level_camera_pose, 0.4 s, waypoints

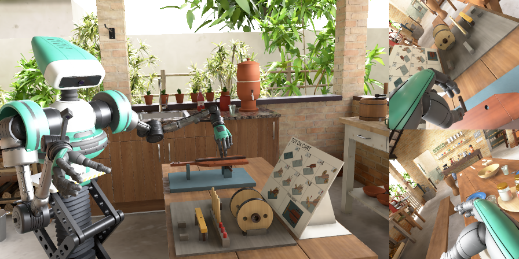R -251 252 769, 89 34 -30, -29 -8 -95, 96, tips 15 -12 123, 21 106 124, 4 106 125, -13 107 122, -28 104 102. L 119 438 1608, 14 99 2, -14 0 99, 27, tips 15 -26 124, 24 -68 126, 6 -68 125, -10 -40 66, -21 -40 59. Base. Camera 603, -1 19 98, 100 4 0
R437563442589534470471492405096t500500500i500500500m500500500r500500500l500500500 L530609652514599502486500599027t500500500i500500500m500500500r500500500l500500500 B500500500

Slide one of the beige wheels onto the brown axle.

L535608614542590505487501599028i500499500m500501500
